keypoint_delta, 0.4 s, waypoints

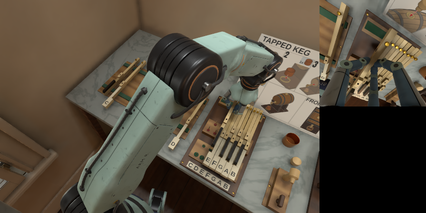R 278 659 416, -5 100 -1, 84 4 -54, 6, tips 0 -15 146, 6 7 143, -5 7 144. Base. Camera 743, -2 84 55, 100 2 0

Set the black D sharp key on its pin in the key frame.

R500515501494500504505501497t500524486i481485484m520484482 B500500500
